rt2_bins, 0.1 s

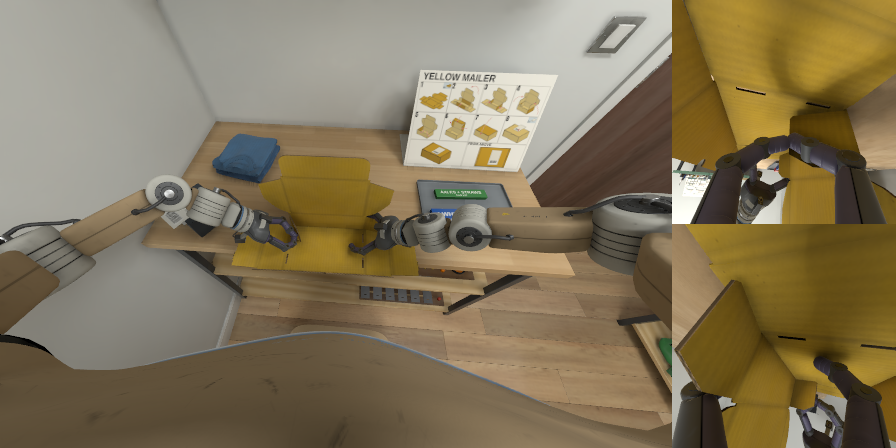R 426 -28 27, 35 63 -69, -94 26 -24, 68, tips 0 -42 146, 0 42 147. L 381 147 43, 14 -64 -75, 95 31 -8, 0, tips 0 11 139, 0 -1 135. Base. Head 5 57. Camera 87 7 601, 54 5 -84, 8 -100 0

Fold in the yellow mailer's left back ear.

0 128 128 128 128 128 128 107 128 128 128 128 128 128 129 134 128 127 127 130 164 128 128 128 128 128 128 128 128 128 128 128
